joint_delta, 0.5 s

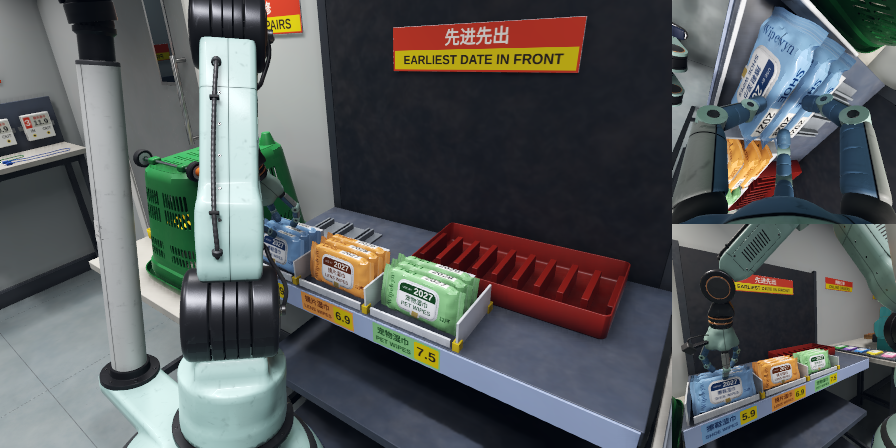R joints -52 15 112 -40 40 79, 344 343 103, 35 0 -94, 94 2 35, 46, tips 0 -31 147, 27 16 146, -27 15 147. Torso joints 173. Base. Camera -287 -429 556, 66 62 -43, 65 -75 -8

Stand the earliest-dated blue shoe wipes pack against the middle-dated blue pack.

R489494513494501517499t500500500i500500500m499501500 B500500500
